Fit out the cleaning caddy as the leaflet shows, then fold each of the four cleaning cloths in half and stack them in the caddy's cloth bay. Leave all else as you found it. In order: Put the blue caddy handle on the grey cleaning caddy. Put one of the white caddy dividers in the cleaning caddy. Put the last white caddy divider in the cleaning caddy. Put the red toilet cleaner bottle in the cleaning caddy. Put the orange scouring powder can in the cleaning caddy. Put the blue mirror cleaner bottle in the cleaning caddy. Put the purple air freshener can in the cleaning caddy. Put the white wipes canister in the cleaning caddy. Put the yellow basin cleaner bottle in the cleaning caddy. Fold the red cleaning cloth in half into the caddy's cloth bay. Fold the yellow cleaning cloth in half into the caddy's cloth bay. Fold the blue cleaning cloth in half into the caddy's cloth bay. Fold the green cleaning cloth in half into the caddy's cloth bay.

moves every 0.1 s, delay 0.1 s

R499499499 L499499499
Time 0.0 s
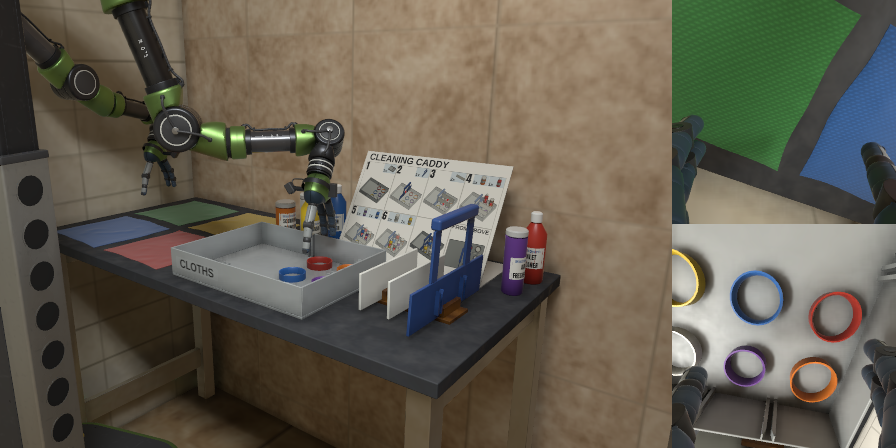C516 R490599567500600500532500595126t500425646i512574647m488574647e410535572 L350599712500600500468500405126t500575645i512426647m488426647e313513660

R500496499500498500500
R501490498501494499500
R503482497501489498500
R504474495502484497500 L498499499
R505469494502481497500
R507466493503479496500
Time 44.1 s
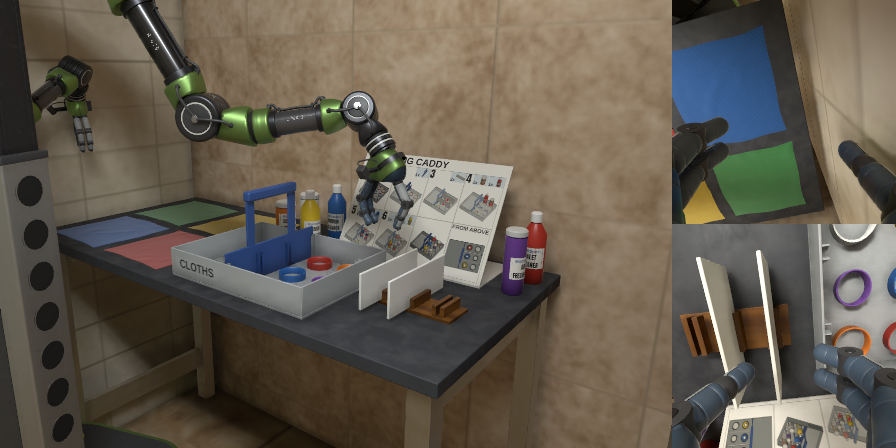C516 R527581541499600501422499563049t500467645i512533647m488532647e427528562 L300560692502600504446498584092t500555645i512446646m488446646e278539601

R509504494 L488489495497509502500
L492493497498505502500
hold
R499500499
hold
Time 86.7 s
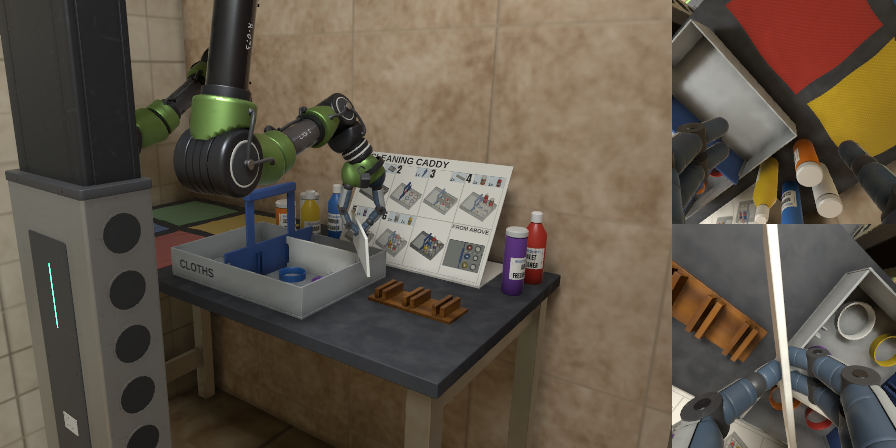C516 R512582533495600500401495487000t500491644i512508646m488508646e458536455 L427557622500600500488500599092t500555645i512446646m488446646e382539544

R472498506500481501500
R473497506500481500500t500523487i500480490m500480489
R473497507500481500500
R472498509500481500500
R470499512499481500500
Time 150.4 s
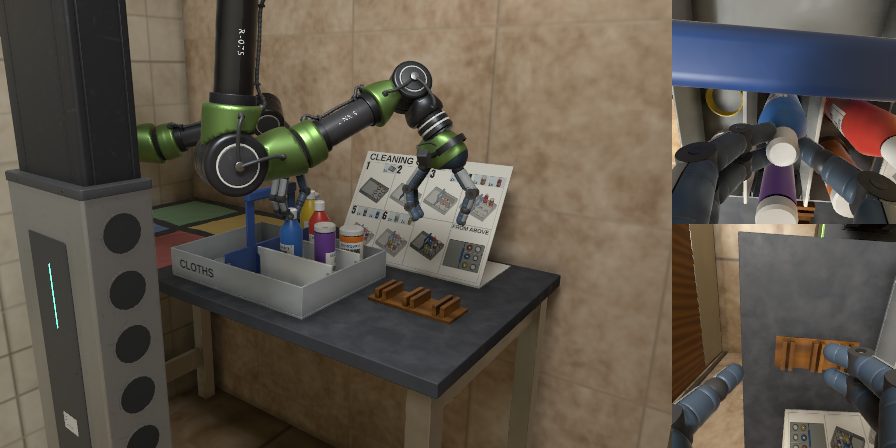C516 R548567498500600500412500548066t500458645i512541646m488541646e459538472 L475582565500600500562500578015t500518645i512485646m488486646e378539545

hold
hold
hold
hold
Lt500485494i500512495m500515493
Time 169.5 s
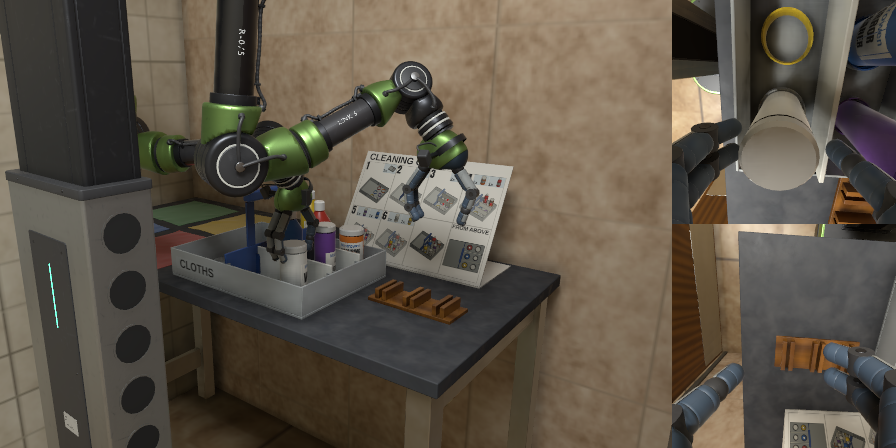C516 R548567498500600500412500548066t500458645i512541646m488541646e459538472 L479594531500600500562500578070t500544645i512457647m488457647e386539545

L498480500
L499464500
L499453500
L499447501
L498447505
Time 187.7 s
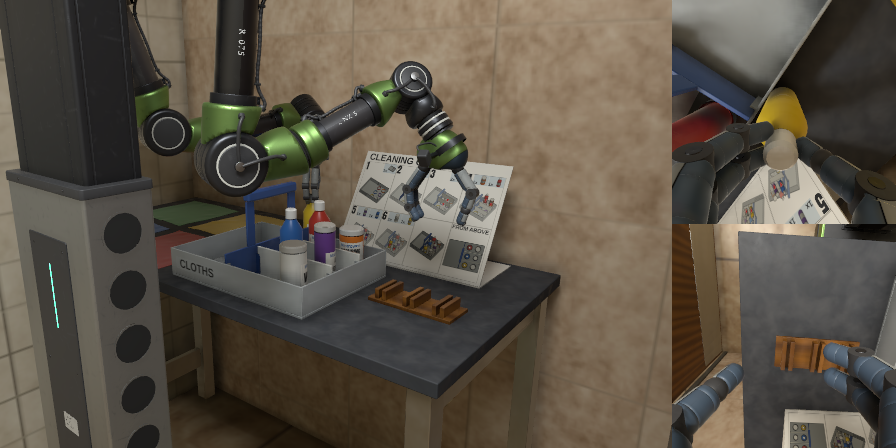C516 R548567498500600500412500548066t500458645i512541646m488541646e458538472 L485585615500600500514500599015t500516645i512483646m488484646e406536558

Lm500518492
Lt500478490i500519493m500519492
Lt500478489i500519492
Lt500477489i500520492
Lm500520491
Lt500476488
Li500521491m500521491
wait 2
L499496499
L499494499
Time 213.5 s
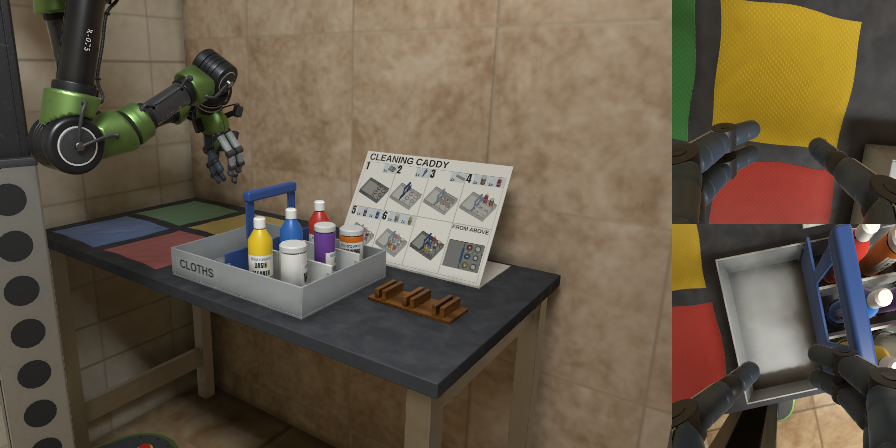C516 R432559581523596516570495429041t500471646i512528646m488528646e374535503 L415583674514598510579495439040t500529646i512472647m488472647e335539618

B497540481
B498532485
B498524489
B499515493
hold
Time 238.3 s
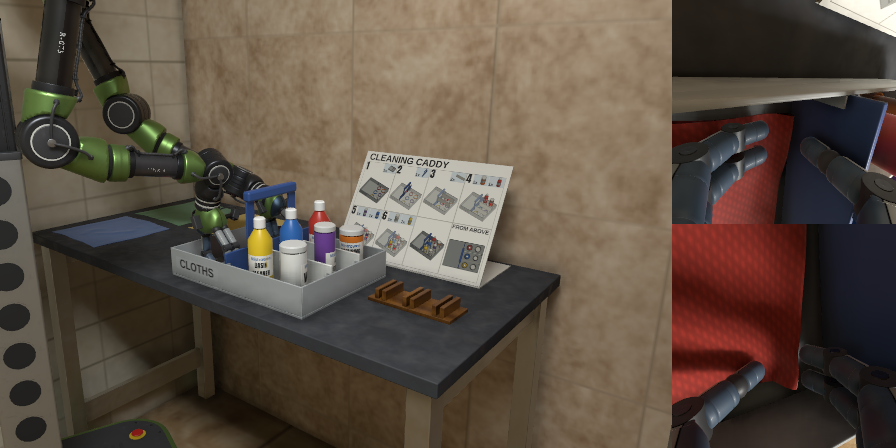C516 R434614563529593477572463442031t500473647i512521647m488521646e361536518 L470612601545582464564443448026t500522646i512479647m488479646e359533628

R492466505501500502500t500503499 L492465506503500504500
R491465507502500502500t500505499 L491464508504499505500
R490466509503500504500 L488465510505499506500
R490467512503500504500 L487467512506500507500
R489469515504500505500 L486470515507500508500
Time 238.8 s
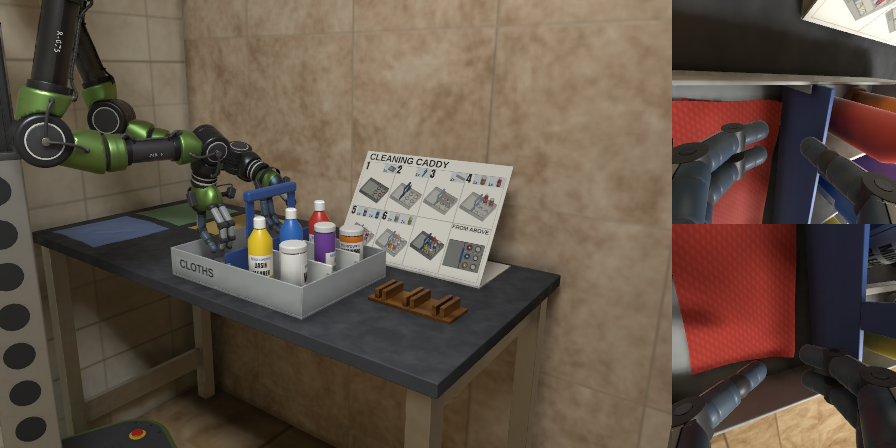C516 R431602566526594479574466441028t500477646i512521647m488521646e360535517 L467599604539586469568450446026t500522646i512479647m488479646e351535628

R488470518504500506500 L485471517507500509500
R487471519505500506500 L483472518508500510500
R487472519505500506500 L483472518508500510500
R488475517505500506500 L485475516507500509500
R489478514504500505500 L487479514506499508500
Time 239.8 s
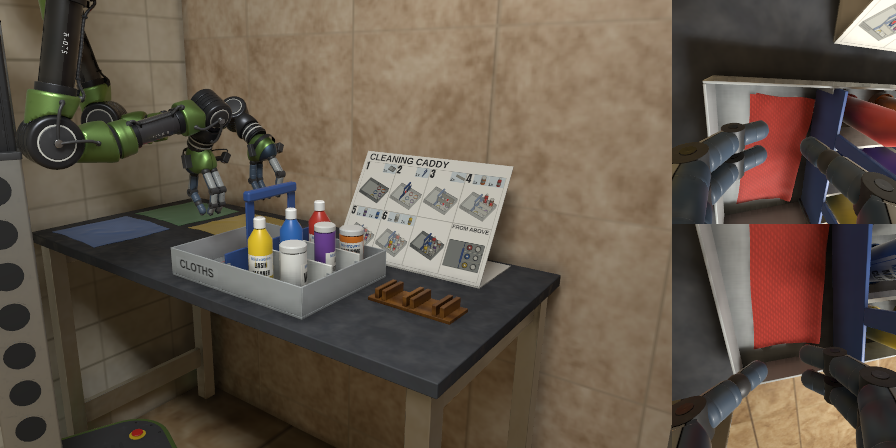C516 R423583578514598489577482439027t500477646i512521647m488521646e364536517 L457582615520597484576474440026t500522646i512479647m488479646e346537628

hold
R497499509501500501500t500496499i500504500m500504500 L497500509501500501500t500504500i500496500m500496500
R496499519t500493499i500507500m500507500 L495500519t500507500i500493500m500493500
R493499534502500502500t500494500 L493500535502500503500
R492500545502500503500t500496500 L491500546503500504500
R490499553503500503500 L490501555504500504500
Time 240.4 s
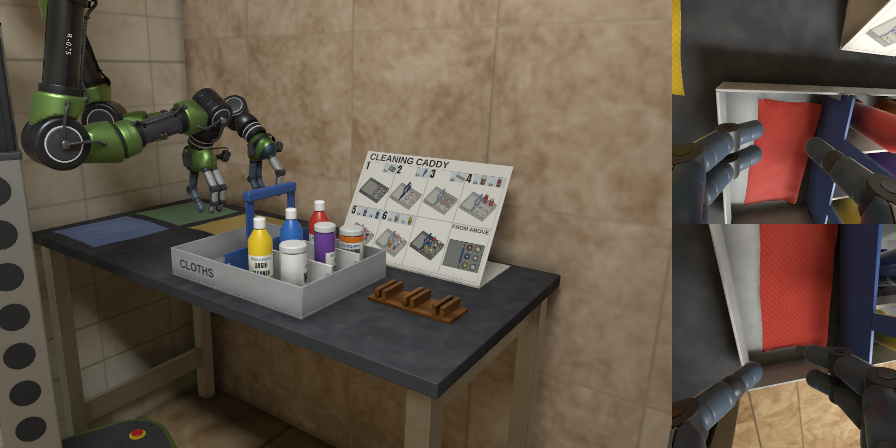C516 R422583582513599490577484438038t500472645i512526647m488527646e367537518 L456582620519597485576476440037t500528646i512474647m488474646e346537629

R490499556503500503500 L489501557504500504500
R489499556503500503500 L488501557504500505500
R489499556503500503500 L488500557504500505500
R489499555503500503500 L489501557504501505500
R490500555503500503500 L490502557504501504500
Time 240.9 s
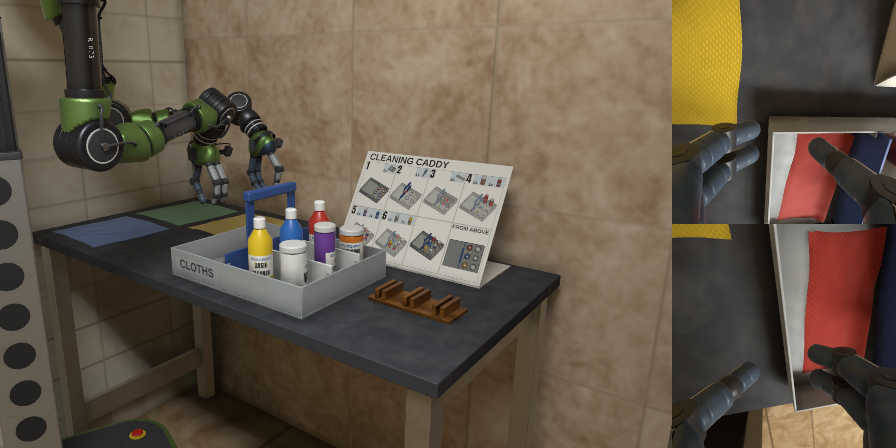C516 R418583608508599493578489438041t500470645i512528647m488528646e381539531 L451583646512599490577484439040t500529646i512472647m488472646e349536636

R491503555503500503500 L490504557504500504500
R492506555503500503500 L491505557504500504500
R492508555503500503500 L492507556504500504500
R493509555503500503500 L493509556503500504500
R494509555503500503500 L493510556503500504500
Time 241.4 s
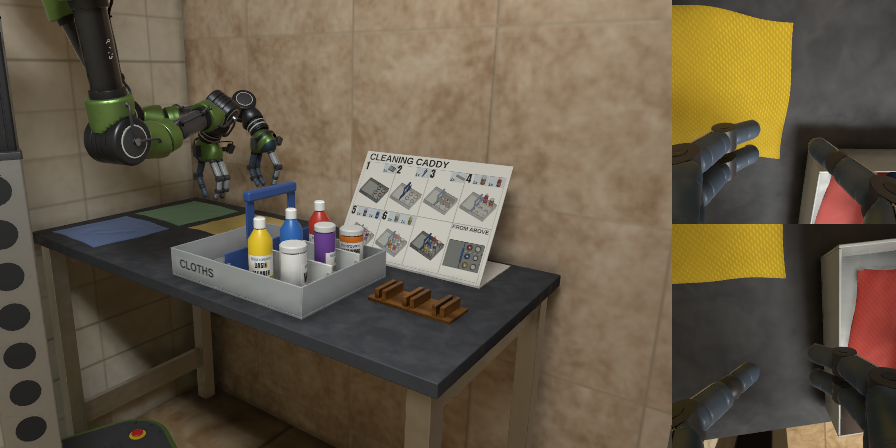C516 R415585629504600496578494438041t500470645i512528647m488528646e387539543 L448585668507600494578491438040t500529646i512472647m488472646e353533642

R494510554503500502500 L494511556503500504500
R494511553503500502500 L494511555504500504500
R494513551503500502500 L494513553504500504500
R496517543 L495517544
R497520533 L496520534
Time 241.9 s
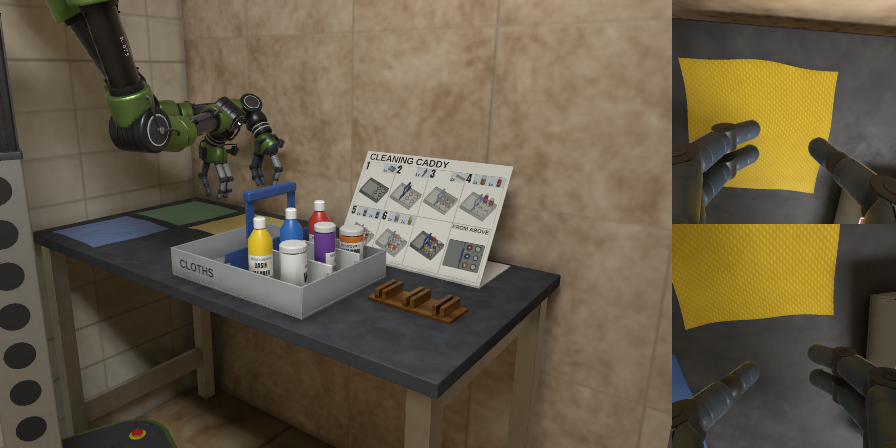C516 R412590652501600498578498438041t500470645i512528647m488528646e393534561 L445590691501600499578498437040t500529646i512472647m488472646e360528653

R499521522 L497521523
R499517514 L498517515
R500511507 L499510507
hold
hold
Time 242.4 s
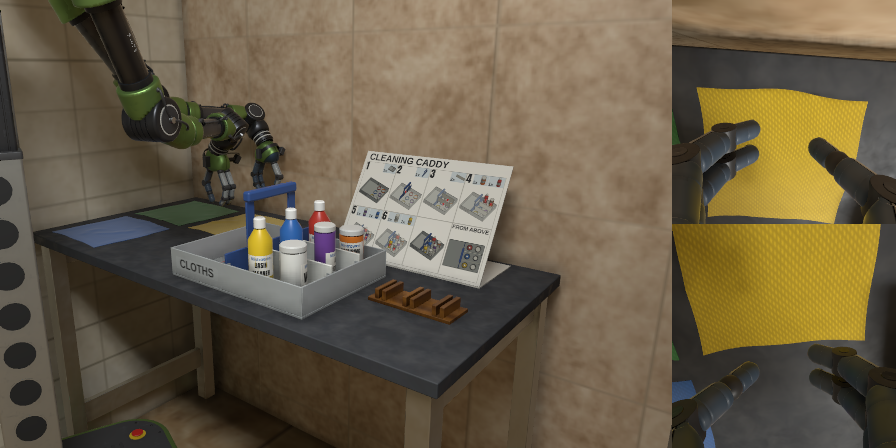C516 R412598662500600499578500438041t500470645i512528647m488528646e396530570 L444598702500600500578500437040t500529646i512472647m488472646e364524660

L500499499
hold
hold
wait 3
R500499497 L500498497
hold
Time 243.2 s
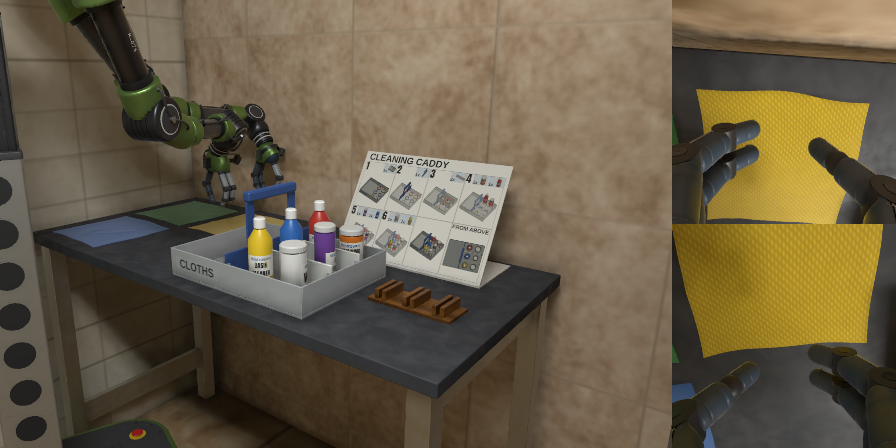C516 R412598662500600500578500437041t500470645i512528647m488528646e396530571 L444598703500600500578500437040t500529646i512472647m488472646e365523660

hold
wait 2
R499501499 L500502499
R499508499e501508501 L500508499e503507502
R499516499e501517501 L500517499e502516502
R500524498e501525501 L499523499e502524501
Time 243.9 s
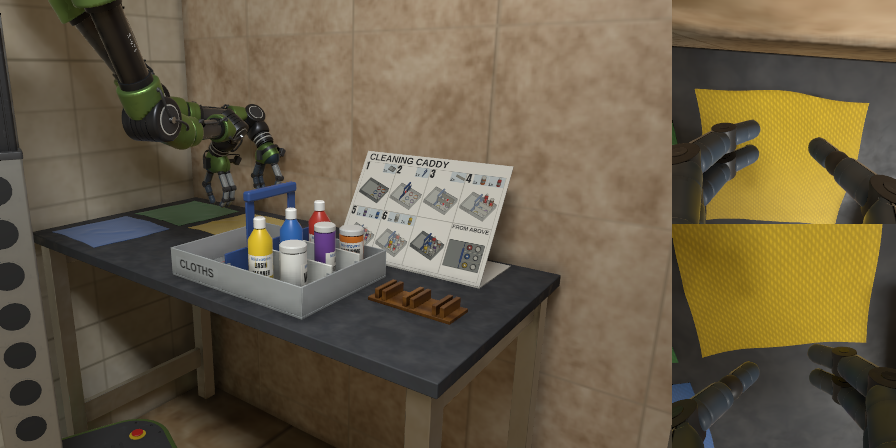C516 R412599662500600500578500437041t500470645i512528647m488528646e396531570 L444599702500600500578500437040t500529646i512472647m488472646e365524660

R500524499e501526501 L499523499e501525501
R500518499e501520501 L499518499e501519501
hold
hold
hold
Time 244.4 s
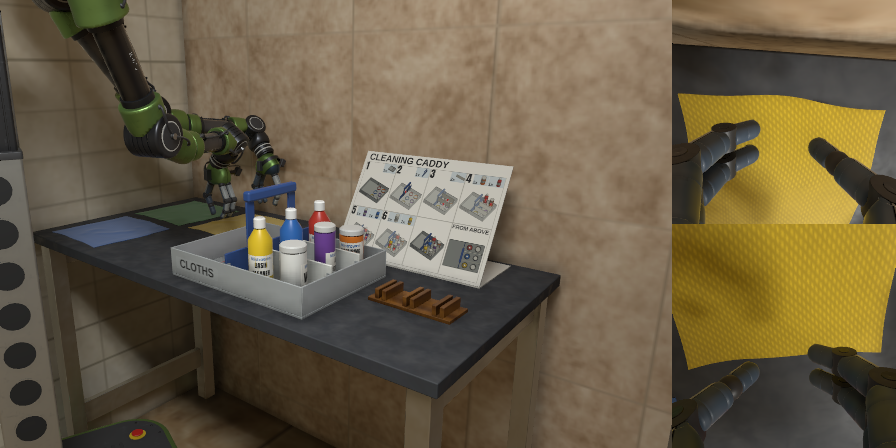C516 R412607662500600500578500437041t500470645i512528647m488528646e396540570 L444607702500600500578500437040t500529646i512472647m488472646e365533660

R500505499 L499504499
R501511500 L500509501
R502518502 L500517503
R502523502 L500522504
R501524502 L499524503
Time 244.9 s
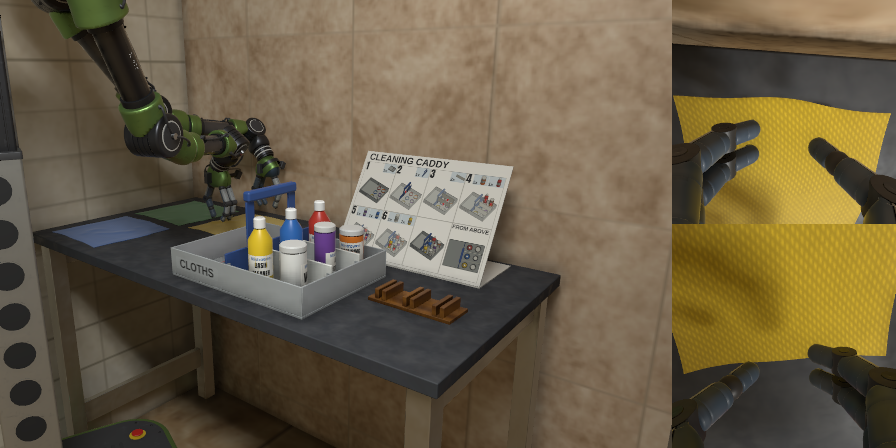C516 R412611663500600500578500438041t500470645i512528647m488528646e397539572 L444611703500600500578500437040t500529646i512472647m488472646e366531661

R500522501 L500521502
R499517499 L499516500
R499512498 L499512499
R500507498
hold
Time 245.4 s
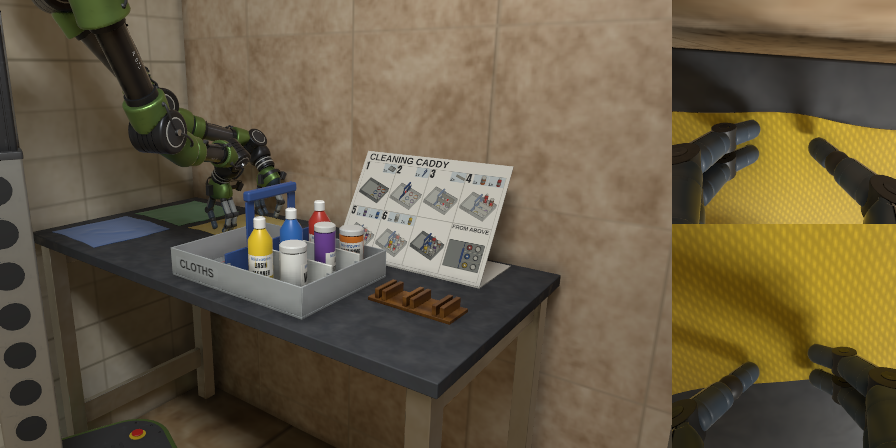C516 R412619663500600500578500437041t500470645i512528647m488528646e397538575 L444619704500600500578500437040t500529646i512472647m488472646e370528664

R500500499
hold
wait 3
R500501499 L499500498
R500502499 L499502498
R500503499 L500503498
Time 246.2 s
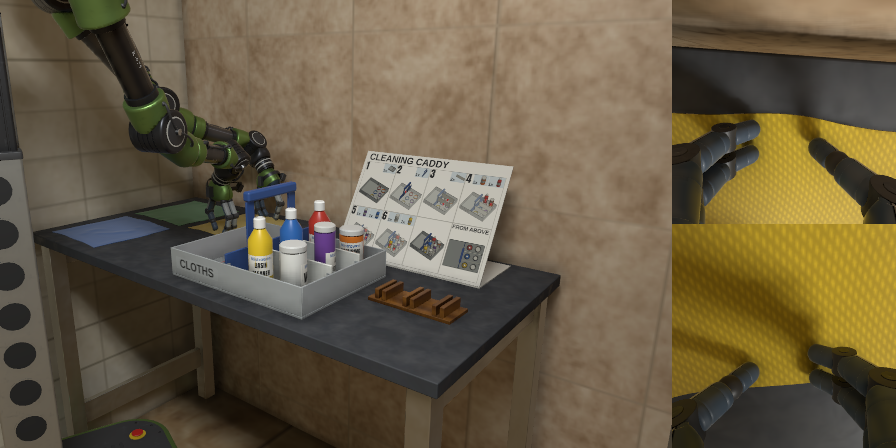C516 R412620663500600500578500438041t500470645i512528647m488528646e398537575 L444620704500600500578500437040t500529646i512472647m488472646e370528665

R499503498 L500503499
R499504498 L500503499
R500503498
L500502499500500500500
hold
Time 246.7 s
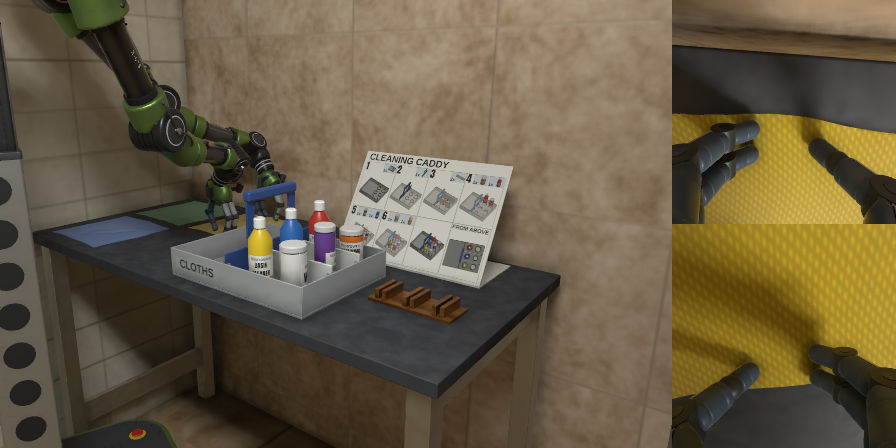C516 R412620663500600500578500438041t500471645i512528646m488529646e398537575 L444621704500600500578500438040t500529646i512471646m488472646e371526665

Rt500500501m500500501
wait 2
Rt500505500i500495500m500495500 Lt500495500i500505500m500504500
hold
Rt500506500i500495500m500495500 L499501499t500495500m500505500
R498502499t500506500i500495500m500495500 Lt500495500i500505500m500505500
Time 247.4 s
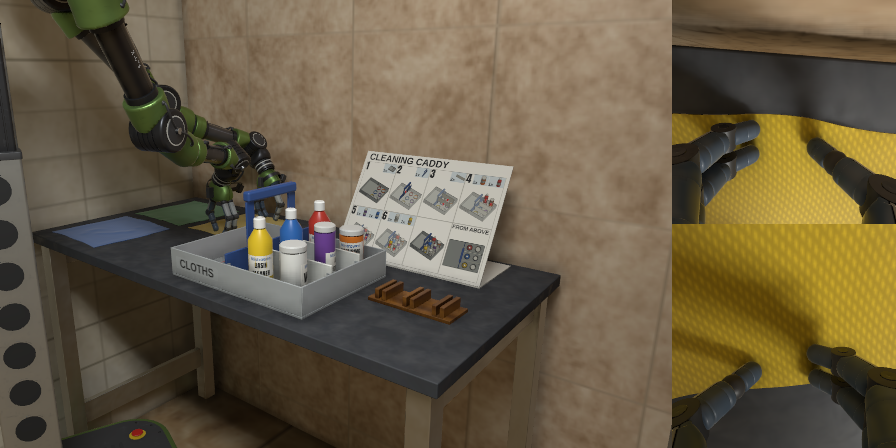C516 R413620663500600500578500437035t500474646i512526647m488527647e398537575 L444620704500600501578501438036t500526646i512472646m488473647e371527665

Rt500505500i500495500m500495500 L499502498t500495500i500500501m500505500
Rt500506500i500495500 Lt500495500i500499500m500505500
Rt500506500i500494500m500499500 Lt500495500m500505500
Rt500506500i500495500 Lt500494500m500501500
Rt500506500i500495500 L499502498t500494500
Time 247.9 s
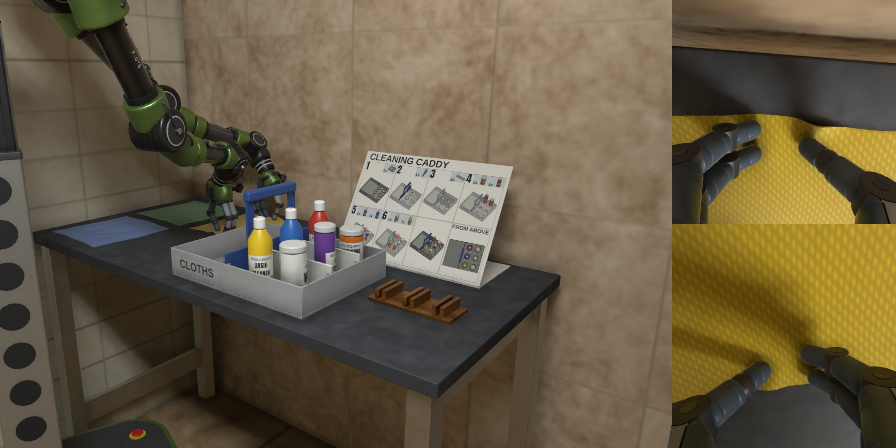C516 R413620663501600500578499437026t500481646i512522647m488527647e398537575 L444620704500600501578501438030t500520646i512473647m488474647e371527665

Rt500506500i500494500m500499500 Lt500494500
Rt500506500 Lt500494500
R499503499t500506499i500497499 Lt500494499
Rt500507499i500498499 L498502499t500493499m500501499
R499503499t500507499 Lt500493499
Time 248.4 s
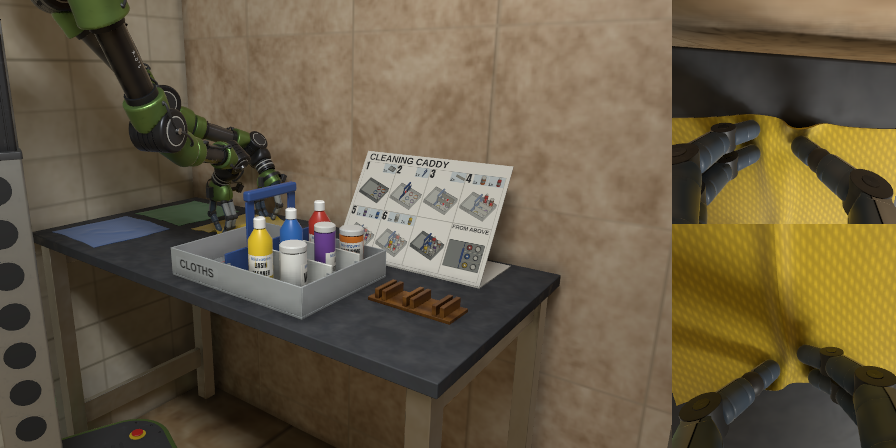C516 R413620663500600500578500437017t500489646i512519647m488528647e398537575 L445620704500600500578500438023t500513646i512472647m488473647e371527665

Lt500494500m500501500
Rt500506500i500499500 Lt500495500m500500501
Rt500506500 L498503499t500494499
Rt500510495i500491497m500491498 L498503499t500493499
Rt500519489i500482494m500482495 Lt500493499
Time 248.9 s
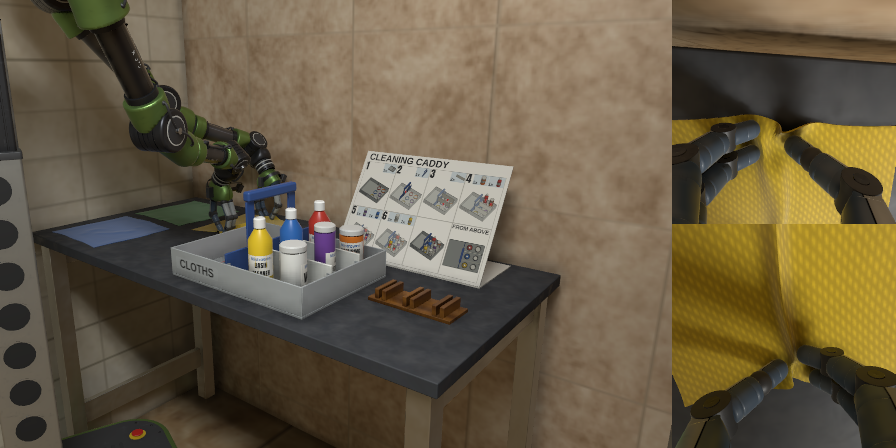C516 R413620663500600500578500437011t500495646i512519647m488528647e398537576 L445620704500600500578500437019t500509646i512472647m488473647e371527665

Rt500524483i500476490m500475492 Lt500494497i500504499m500505499
Ri500480492 L498502499t500485491i500513497m500514496
Rt500518487m500489496 Lt500477485i500521494m500522493
R499502498t500518488i500479492 Lt500479486i500521494m500522493
Lt500485490
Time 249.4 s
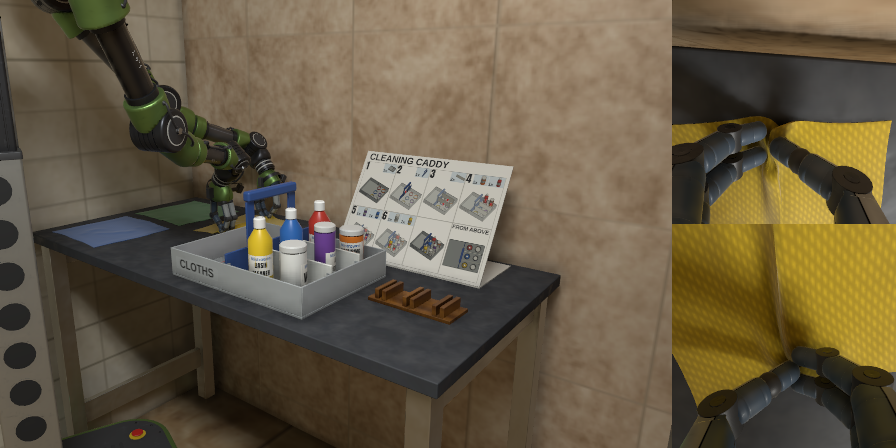C516 R413621664500600500578500437000t500504641i512515645m488511642e398537575 L444621704500600500578500438000t500494640i512480645m488481645e371527665

R499503498 L499501498i500515495m500516495
L498502498t500489494
L498503498
Li500515495m500514495
R499502498 Lt500488492i500516494m500515494
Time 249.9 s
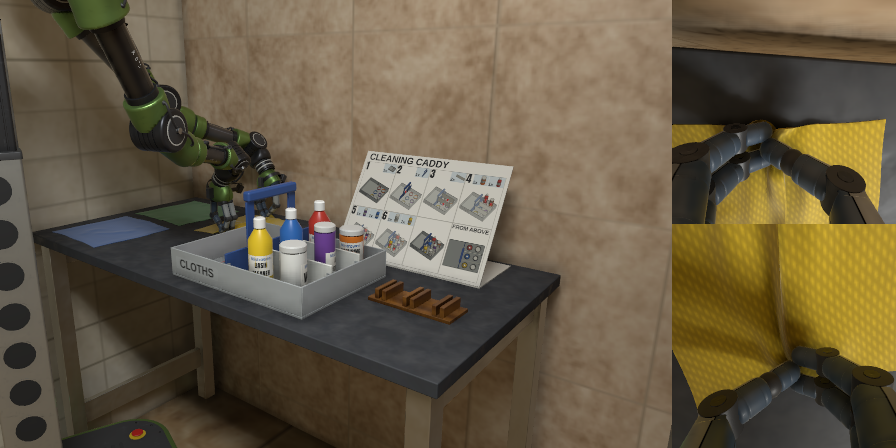C516 R413621664500600500578500437000t500504641i512515645m488511642e398537576 L444621704500600500578500438000t500490638i512482645m488485644e371526665

L498502498
R499503498
hold
hold
hold
R499502498 L498503498
hold
hold
L498502498
R499503498
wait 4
R499502498
hold
L498503498
hold
hold
hold
R498497498 L499498498
R497491499 L500491497
R496481500 L501482496
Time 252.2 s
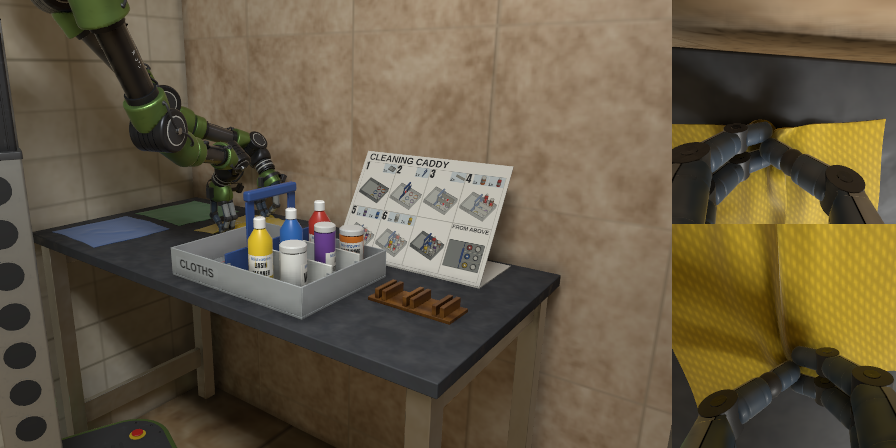C516 R413620663500600500578500437000t500504641i512515646m488511642e398537575 L444620704500600500578500437000t500490638i512482645m488485644e371527665

R496472501m500492497 L502473496
R496466501 L502467495500500500500t500487492
R496465500 L502465495
R496465500 L502465495i500516494
R497466501i500479491 L502466497m500515494
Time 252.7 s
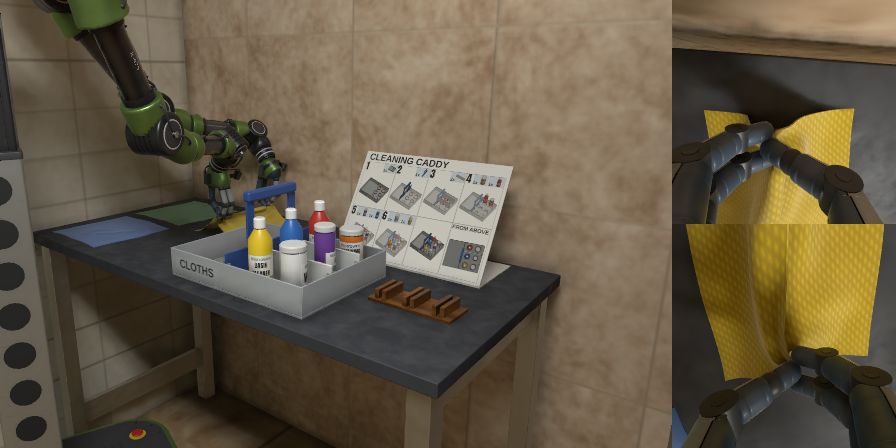C516 R411607664500600500578500437000t500505641i512514646m488511642e396539572 L446608703500600500578500437000t500490639i512483645m488486644e366532661

R498466501 L502466497
R498467501 L502467497i500517493
R498471500 L501471497
R497477500 L501477498
R498486499 L500486498
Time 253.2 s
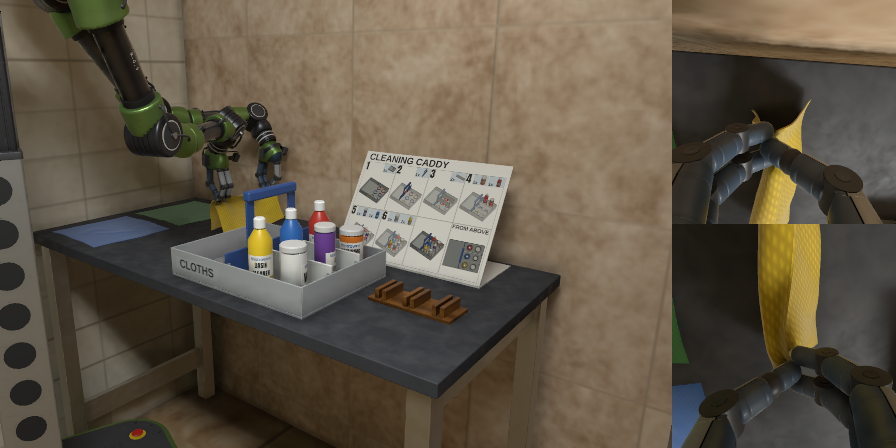C516 R410596665500600500578500437000t500505641i512514646m488511642e396539572 L446596702500600500578500437000t500490639i512483645m488486644e365533659

hold
hold
hold
hold
R500495499e501495501 L499495499e502494502
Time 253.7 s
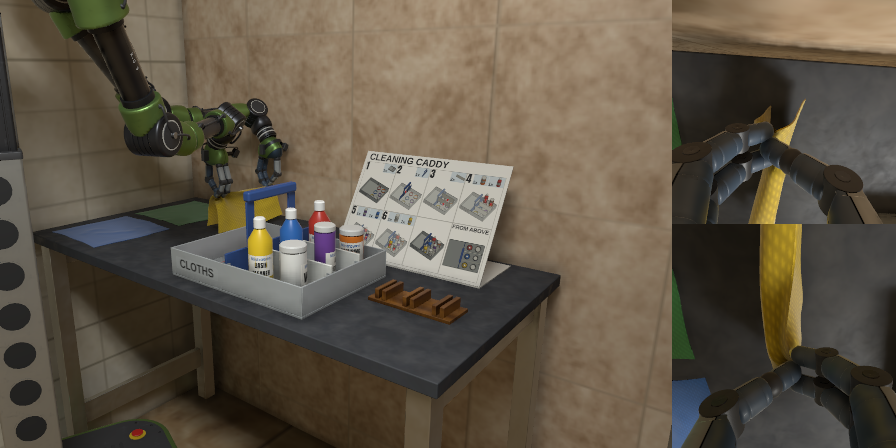C516 R410593665500600500578500437000t500505641i512514646m488511642e396539572 L447594702500600500578500437000t500490639i512483645m488486644e365533659

R500487499e501487501 L499486499e502486502
R500477499e501478501 L499477499e502477502
R499470498e501473501 L500469499e502472502
R499467498e501472501 L500467498e502471502
R499469498e501472501 L500469498e502471502
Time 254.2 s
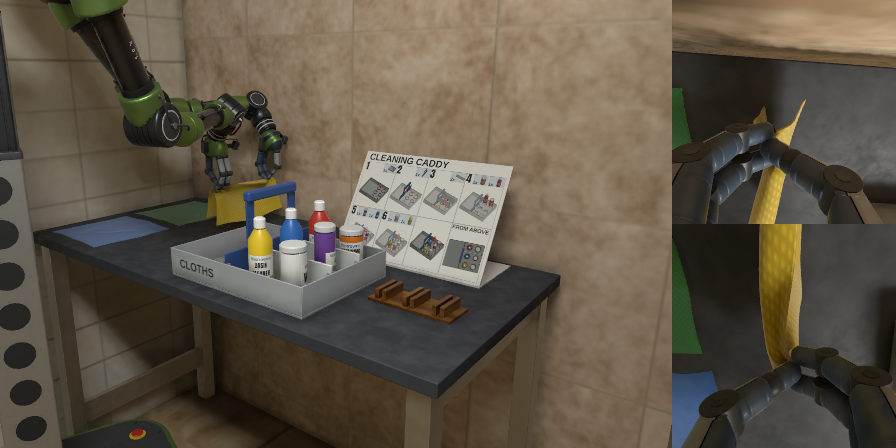C516 R410585665500600500578500437000t500505641i512514646m488511642e396531572 L447585702500600500578500438000t500490639i512483645m488486644e365525659

R499475499e501472501 L499475498e502471502
R500485499e501479501 L499485499e502478502
hold
hold
hold
